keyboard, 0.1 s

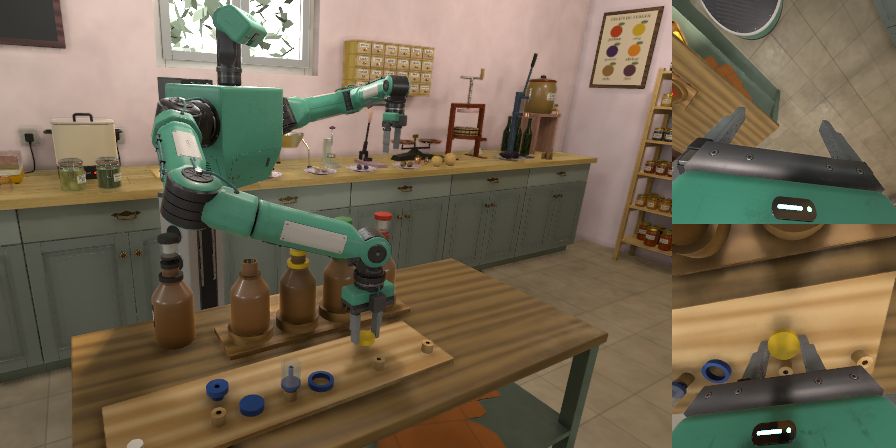R 88 525 863, 0 100 0, 85 0 53, 44. L 206 198 1582, 0 100 0, 41 0 91, 110. Base. Camera 578, 1 30 95, 100 -4 0

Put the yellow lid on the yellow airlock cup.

R> a4 r22 w3 x9
